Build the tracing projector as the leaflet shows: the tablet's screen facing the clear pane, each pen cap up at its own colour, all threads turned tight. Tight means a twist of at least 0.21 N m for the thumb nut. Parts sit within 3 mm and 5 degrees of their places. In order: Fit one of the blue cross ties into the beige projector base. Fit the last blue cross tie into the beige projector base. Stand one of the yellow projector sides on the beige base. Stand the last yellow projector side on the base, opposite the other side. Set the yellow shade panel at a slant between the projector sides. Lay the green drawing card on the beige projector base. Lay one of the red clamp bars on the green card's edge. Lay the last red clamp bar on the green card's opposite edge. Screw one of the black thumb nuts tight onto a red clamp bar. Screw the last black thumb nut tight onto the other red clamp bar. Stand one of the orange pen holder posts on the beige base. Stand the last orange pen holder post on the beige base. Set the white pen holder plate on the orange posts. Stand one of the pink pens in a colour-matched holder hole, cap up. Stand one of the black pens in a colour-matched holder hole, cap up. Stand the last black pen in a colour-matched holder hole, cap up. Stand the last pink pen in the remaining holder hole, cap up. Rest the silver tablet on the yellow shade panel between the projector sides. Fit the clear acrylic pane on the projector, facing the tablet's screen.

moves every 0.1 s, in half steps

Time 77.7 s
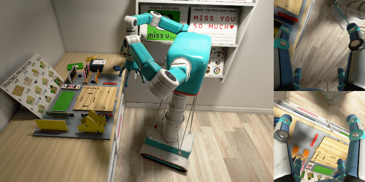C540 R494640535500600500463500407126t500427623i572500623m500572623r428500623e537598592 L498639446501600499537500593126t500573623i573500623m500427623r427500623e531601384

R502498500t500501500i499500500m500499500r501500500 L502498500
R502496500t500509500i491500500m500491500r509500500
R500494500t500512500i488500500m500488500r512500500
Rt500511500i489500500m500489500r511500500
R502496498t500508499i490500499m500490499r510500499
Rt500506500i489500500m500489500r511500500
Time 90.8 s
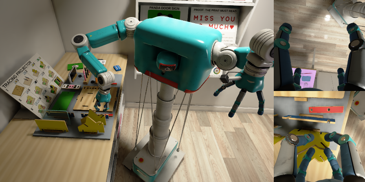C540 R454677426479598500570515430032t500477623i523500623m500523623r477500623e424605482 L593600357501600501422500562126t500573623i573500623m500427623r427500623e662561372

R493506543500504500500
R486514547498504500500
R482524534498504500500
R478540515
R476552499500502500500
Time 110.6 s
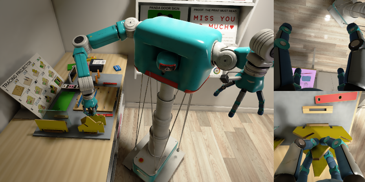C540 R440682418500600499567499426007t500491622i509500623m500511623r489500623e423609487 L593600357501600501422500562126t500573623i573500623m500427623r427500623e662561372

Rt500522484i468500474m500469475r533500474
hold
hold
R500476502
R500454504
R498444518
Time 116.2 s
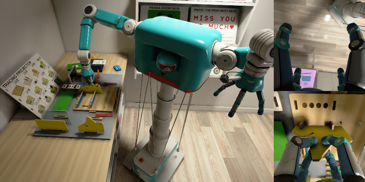C540 R420682491500600497569498427020t500483622i516500623m500517623r483500623e429580546 L593600357501600501422500562126t500573623i573500623m500427623r427500623e662561372

R500492500t500491500i509500500m500508500r492500500
R500470502t500496501m500503501
R500446502t500500501
R500440498
R503444488
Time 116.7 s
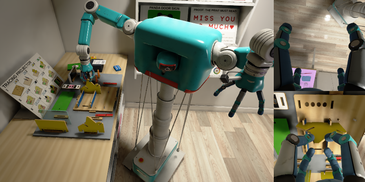C540 R420672491500600497569498427032t500477623i523500623m500523623r477500623e431574548 L593600358501600501422500562126t500573623i573500623m500427623r427500623e662561372

R508442465
R515436439i499500500
R520438416e476514463
R524446398
R525458390
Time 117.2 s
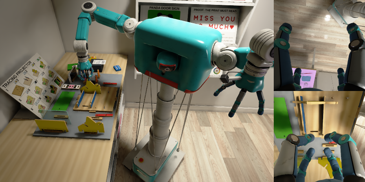C540 R425657471500600497569498428031t500478623i522500623m500523623r477500623e427575541 L593600358501600501422500562126t500573623i573500623m500427623r427500623e662561372

R528472387
R528484383502502500500
R528494381
R528506383502502500500
R528516385502502500500e493544376
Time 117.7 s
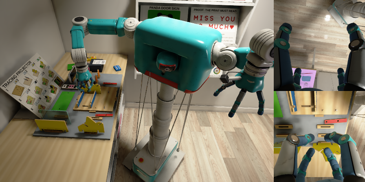C540 R432655439501600500568499427031t500478623i522500623m500523623r477500623e418589513 L593600357501600501422500562126t500573623i573500623m500427623r427500623e662561372

R526526386e502536379
R526534386500500502500e514542383
R525546392e523546392
R524548400
R518546420
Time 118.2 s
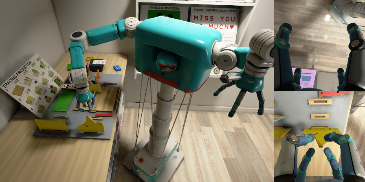C540 R438666410500600501568500426031t500478623i522500623m500523623r477500623e423600482 L593600357501600501422500562126t500573623i573500623m500427623r427500623e662561372

R513538443
R508522469
hold
hold
hold
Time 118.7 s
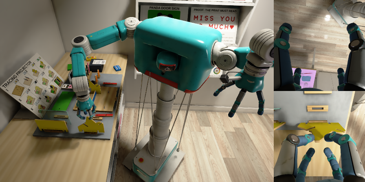C540 R440671404500600500568500426031t500478623i522500623m500523623r477500623e426604474 L593600357501600501422500562126t500573623i573500623m500427623r427500623e662561372

hold
R502506504498500500500t500504500i497500500m500495499r504500500
R501516506496500500500t500505500i496500500m500494499
R501526506t500505500m500494500r504500500
R502532504t500505500i496500500m500495500r505500500
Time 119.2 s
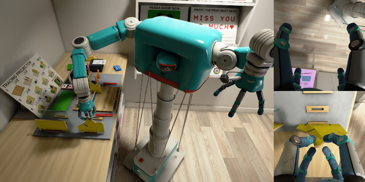C540 R440675405500600498568499426021t500483623i519500623m500517623r481500623e426606475 L593600358501600501422500562126t500573623i573500623m500427623r427500623e662561372

R502532500t500505500i496500500m500496500r505500500
R500528500t500505500i496500500m500495500r505500500
R500520500t500505500i496500500m500495500r505500500
R502514502t500505500i496500500m500495500r505500500
R502506502i496500500m500497500r505500500
